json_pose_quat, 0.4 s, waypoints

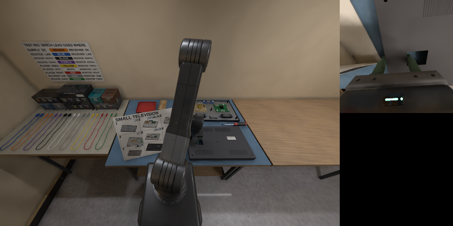R 338 -156 32, 0 0 -100, 1 -100 0, 56. Base. Head 0 45. Camera -87 -1 757, 71 0 -71, 0 -100 0
{"arm": {"position": [0.338, -0.156, 0.032], "rotation": [0.001, -1.000, -0.003, -0.001], "gripper": 0.056}, "base": [0.000, 0.000, 0.000], "head": [0.001, 0.785]}

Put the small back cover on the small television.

{"arm": {"position": [0.340, -0.156, 0.071], "rotation": [-0.008, -1.000, -0.004, -0.002], "gripper": 0.046}}
